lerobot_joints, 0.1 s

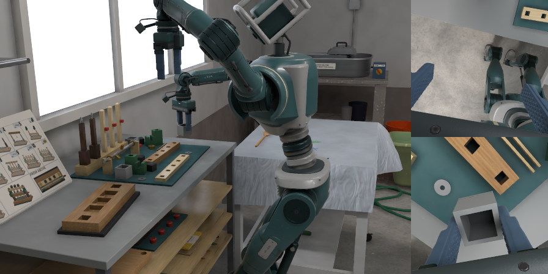R joints 85 50 -88 96 -94 88 -13, 487 -251 107, 0 0 -100, 86 -51 0, 45. L joints -5 124 44 110 -43 107 -137, 300 297 419, 0 0 -100, 0 -100 0, 110. Torso joints 410. Base. Camera -304 1637 613, 33 -91 -26, -94 -34 -2
{"right_j1.pos": 84.5, "right_j2.pos": 49.9, "right_j3.pos": -87.9, "right_j4.pos": 95.8, "right_j5.pos": -93.7, "right_j6.pos": 88.3, "right_j7.pos": -13.4, "right_grip.pos": 41, "left_j1.pos": -5.4, "left_j2.pos": 123.9, "left_j3.pos": 44.1, "left_j4.pos": 110.0, "left_j5.pos": -43.5, "left_j6.pos": 106.7, "left_j7.pos": -137.4, "left_grip.pos": 100, "t1.pos": 410.0, "forward.pos": 0.0, "left.pos": 0.0, "turn_left.pos": 0.0}

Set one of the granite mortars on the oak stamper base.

{"right_j1.pos": 86.8, "right_j2.pos": 47.3, "right_j3.pos": -88.3, "right_j4.pos": 91.0, "right_j5.pos": -92.2, "right_j6.pos": 89.4, "right_j7.pos": -1.5, "right_grip.pos": 32, "left_j1.pos": -5.4, "left_j2.pos": 123.9, "left_j3.pos": 44.1, "left_j4.pos": 110.0, "left_j5.pos": -43.5, "left_j6.pos": 106.7, "left_j7.pos": -137.4, "left_grip.pos": 100, "t1.pos": 410.2, "forward.pos": 0.0, "left.pos": 0.0, "turn_left.pos": 0.0}
